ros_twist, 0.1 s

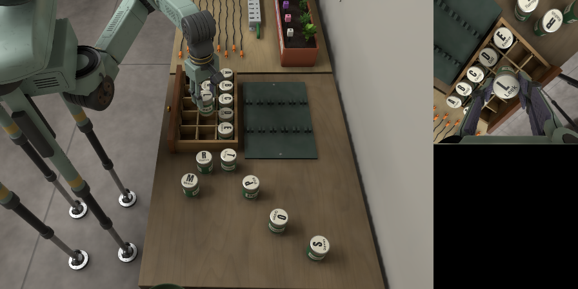R 560 -53 157, 1 0 -100, -88 -47 0, 46. Base. Camera 481 -780 930, 8 57 -82, 98 -19 -3

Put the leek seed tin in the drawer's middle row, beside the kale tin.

twist: {linear: {x: 0.002, y: -0.004, z: -0.031}, angular: {x: 0.03, y: 0.05, z: 0.00}}
gripper: {position: 0.043}
cmd_vel: {linear: {x: 0.000, y: 0.000}, angular: {z: 0.00}}
